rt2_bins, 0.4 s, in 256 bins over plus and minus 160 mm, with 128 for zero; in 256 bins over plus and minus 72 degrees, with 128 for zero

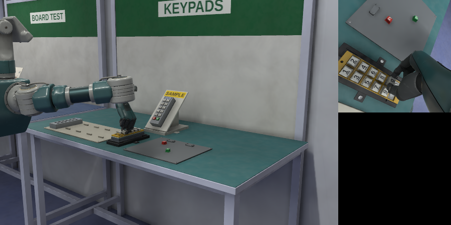R 494 -216 883, 0 34 -94, -2 -94 -34, 5, tips 15 32 124, 16 59 125, 7 45 62, -10 42 56, -22 42 51. Base. Camera -648 -1428 1300, 76 63 -20, 64 -77 0

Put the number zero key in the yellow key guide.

0 128 128 126 128 128 128 255 127 121 130 126 135 130 128 128 128 128 128 128 128 128 128 128 128 128
